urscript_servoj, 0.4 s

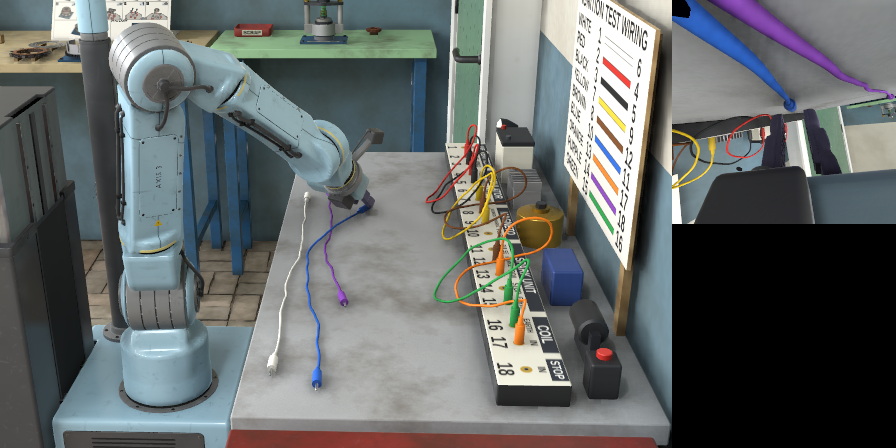R joints -96 -17 -67 137 47 14 96, 392 200 27, 39 63 -67, -85 53 -1, 21. Torso joints 276. Base. Camera 412 -1302 597, -5 92 -38, 100 4 -1
servoj([-1.6694, -0.2929, -1.1638, 2.3985, 0.8127, 0.2424, 1.6774])
rq_move(182)
set_torso([0.276])
set_base([0.000, 0.000, 0.0000])

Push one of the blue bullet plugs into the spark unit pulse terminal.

servoj([-1.8088, -0.3182, -1.2839, 2.4152, 0.8937, 0.1823, 1.6036])
